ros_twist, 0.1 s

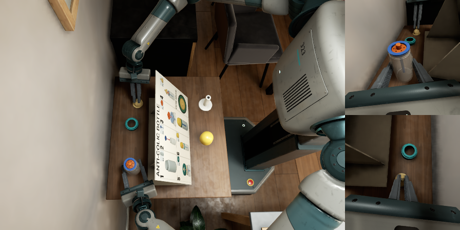R 631 -137 46, 3 41 -91, 100 -8 -1, 11. L 636 175 56, 30 -82 -50, -94 -34 0, 61. Base. Camera 501 321 1068, -4 -35 -94, -100 1 4

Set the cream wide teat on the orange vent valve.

right_twist: {linear: {x: 0.000, y: 0.000, z: 0.000}, angular: {x: 0.00, y: 0.00, z: 0.00}}
right_gripper: {position: 0.008}
left_twist: {linear: {x: 0.000, y: 0.000, z: 0.000}, angular: {x: 0.00, y: 0.00, z: 0.00}}
left_gripper: {position: 0.055}
cmd_vel: {linear: {x: 0.000, y: 0.000}, angular: {z: 0.00}}
